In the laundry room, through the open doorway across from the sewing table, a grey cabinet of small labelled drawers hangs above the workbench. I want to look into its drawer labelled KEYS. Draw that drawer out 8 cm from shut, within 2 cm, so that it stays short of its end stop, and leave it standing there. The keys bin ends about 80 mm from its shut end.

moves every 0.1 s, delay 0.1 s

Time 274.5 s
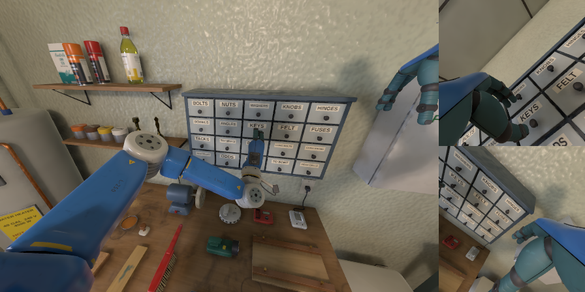C527 R599519336500600500529500596096t515488623i521606624m504606625e623517251 L538561390521500598500600500045t515483624i521423626m504423625e454547337

hold
hold
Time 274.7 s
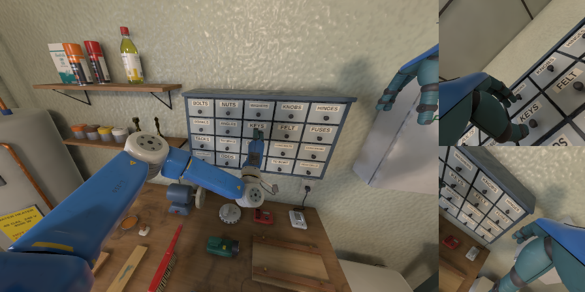C527 R599519336500600500529500596096t515488623i521606624m504606625e623517251 L539561390521500598500600500045t515483624i521423626m504423625e454547337

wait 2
L497497499
hold
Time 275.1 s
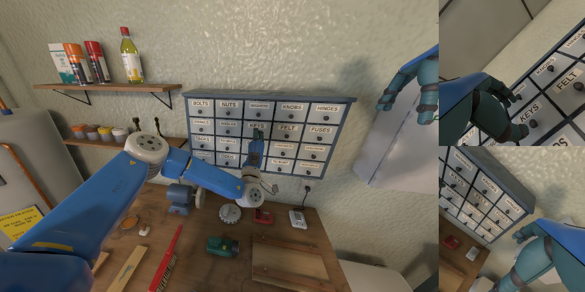C527 R599519336500600500529500596096t515488623i521606624m504606625e623517251 L539561390521500598500600500045t515483624i521423626m504423625e454547337

L497497498
hold
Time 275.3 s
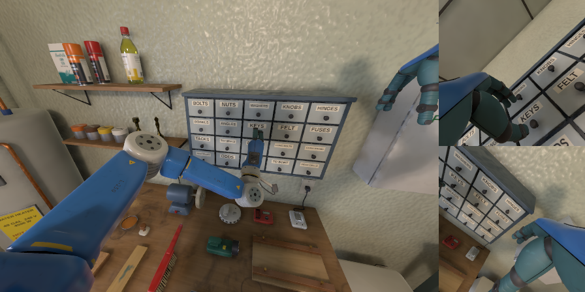C527 R599519336500600500529500596096t515488623i521606624m504606625e623517251 L538560390521500598500600500045t515483624i521423626m504423625e454547337

hold
L500500508t500497500i500503500m500502500
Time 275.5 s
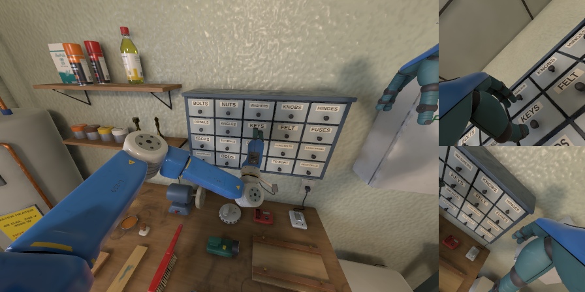C527 R599519336500600500529500596096t515488623i521606624m504606625e623517251 L538560390521500598500600500045t515483624i521423626m504423625e454547337

L502501518500500499500m500501500e506503500
L504501525t500491499i500506499m500502500e509504500
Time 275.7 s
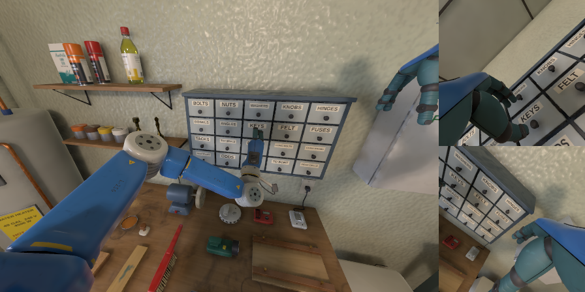C527 R599519336500600500529500596096t515488623i521606624m504606625e623517251 L539561392521500598500600500043t515482624i521425626m504424625e455548337

L504500527t500496500i500506500m500505500e511505500
L503500524t500497500i500505500
